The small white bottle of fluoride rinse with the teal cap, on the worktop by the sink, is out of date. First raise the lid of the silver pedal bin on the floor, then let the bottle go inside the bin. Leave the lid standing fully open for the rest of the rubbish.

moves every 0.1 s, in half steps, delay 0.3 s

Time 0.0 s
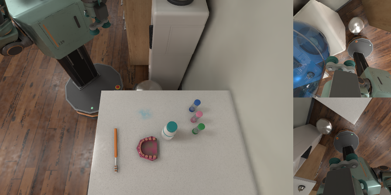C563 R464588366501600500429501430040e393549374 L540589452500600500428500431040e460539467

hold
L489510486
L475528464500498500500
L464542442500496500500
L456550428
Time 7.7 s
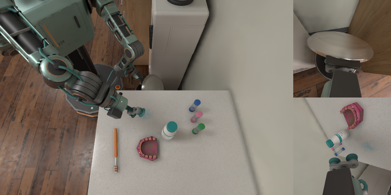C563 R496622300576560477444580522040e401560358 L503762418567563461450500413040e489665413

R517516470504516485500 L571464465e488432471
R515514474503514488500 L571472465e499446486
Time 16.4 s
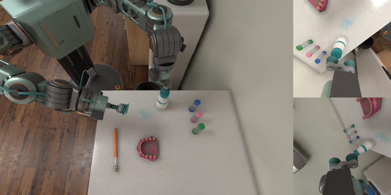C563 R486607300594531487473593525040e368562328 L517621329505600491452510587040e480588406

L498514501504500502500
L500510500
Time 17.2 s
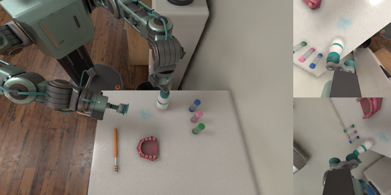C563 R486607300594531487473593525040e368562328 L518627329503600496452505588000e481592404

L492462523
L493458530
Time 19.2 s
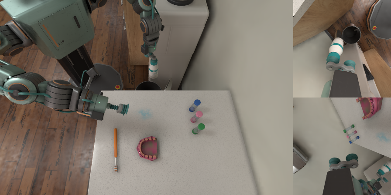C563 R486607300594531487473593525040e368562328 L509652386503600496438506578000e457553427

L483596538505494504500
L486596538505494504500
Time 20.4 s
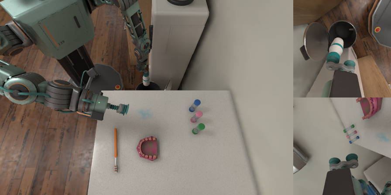C563 R486608300594531487473593525040e368563328 L500718411504600496427506568000e485588409

L501604502
L503604500
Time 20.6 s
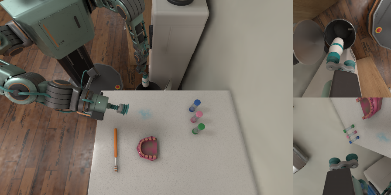C563 R486608300594531487473593525040e368563328 L499730414504600497425506566000e489599407

L503602498
L503602498502498503500
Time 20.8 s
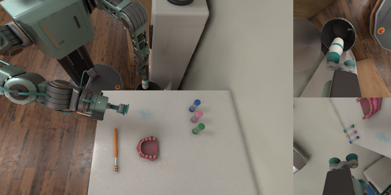C563 R486608300594531487473593525040e368563328 L499741415504600497425505566000e492611406

L503602498
L504602499
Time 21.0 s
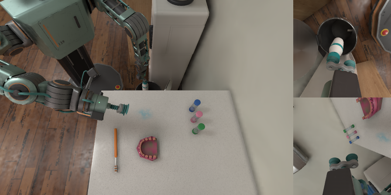C563 R486608300594531487473593525040e368563328 L499756415504600497425505566000e494629406

L504604499
L502604499
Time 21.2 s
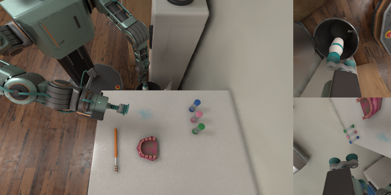C563 R486608300594531487473593525040e368563328 L499768415504600497424505565000e494640407

L502602499
L503602498
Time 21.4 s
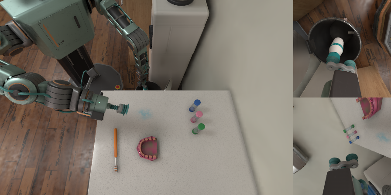C563 R486608300594531487473593525040e368563328 L500780415504600497424505565000e493652410

L504598499
L503592498502498503500
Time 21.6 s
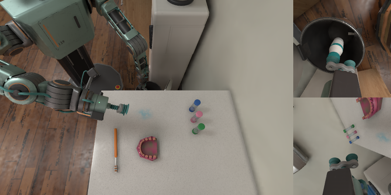C563 R486608300594531487473593525040e368563328 L500789414504600497424505565000e492658412

L503576498
L502556499
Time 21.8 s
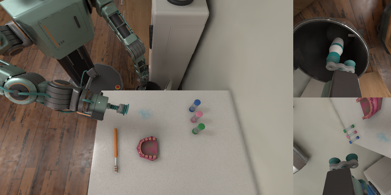C563 R486608300594531487473593525040e368563328 L501803414504600497424505565000e487676420

L502528499
L500506500
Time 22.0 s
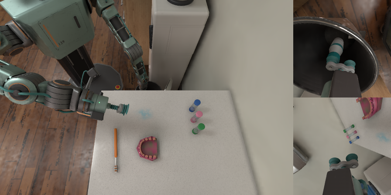C563 R486608300594531487473593525040e368563328 L501814414504600497424505564000e482687427

hold
L498498501505500506500
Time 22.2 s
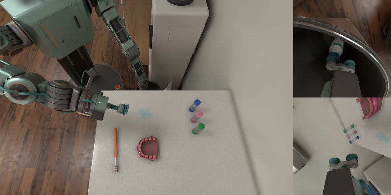C563 R486608300594531487473593525040e368563328 L501818414504600497424505564000e480691431

hold
hold
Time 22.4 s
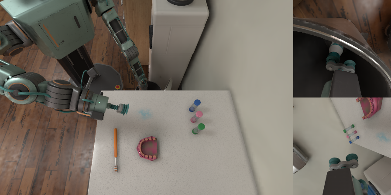C563 R486607300594531487473593525040e368563328 L502819414505600496424506564000e479692432

L500496500
L500496500505500506500
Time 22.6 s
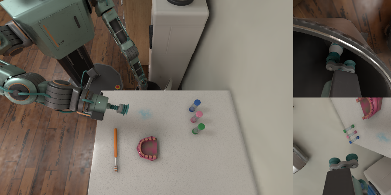C563 R486608300594531487473593525040e368563328 L501820414504600497424505565000e479693433

R500502500 L500500500
R500514500e501512502 L498512501e503510498
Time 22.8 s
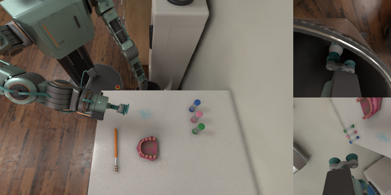C563 R486608300594531487473593525040e368563328 L501820414504600497424505565000e479693433

R500528500e501530502 L498526501e507522492
R500540500e500542500 L500540500e505536496
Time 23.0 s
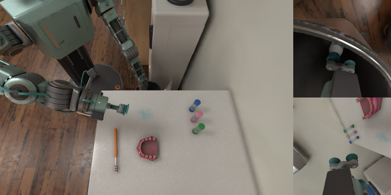C563 R486608300594531487473593525040e368563328 L502820414503600497424504565000e479693433

R500550500e500546497 L500548500e494552509
R501554502e502548496 L498552501e489560516
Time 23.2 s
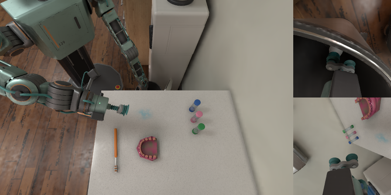C563 R486610300594531487473593525040e368564329 L501822414503600497424504565000e479694433

R501550502e500546497 L500548500e494552509
R500548500e500544497 L501546502e498548507
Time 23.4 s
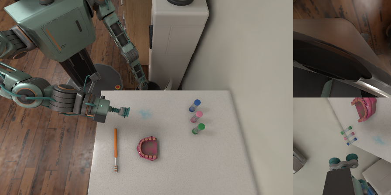C563 R486615299594531487473593525040e368568329 L501827414503600497424504565000e479699433

R499544498e500544500 L500542500e501542502
R500542500e500542500 L498540501e505538496
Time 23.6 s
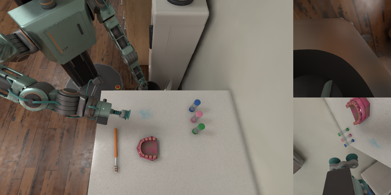C563 R486623300594531487473593525040e368577328 L501834414503600497424504565000e478709435

R498542501e500542500 L498540501e503540498
R498538501e498542501 L500536500e507532490
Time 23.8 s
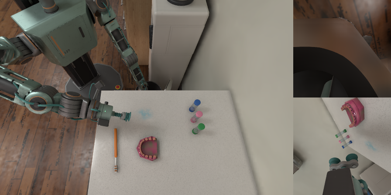C563 R486628299594531487473593525040e368582328 L502840414503600497424504565000e477714435

R500526500e497534502 L500524500e516516478
Le510504487
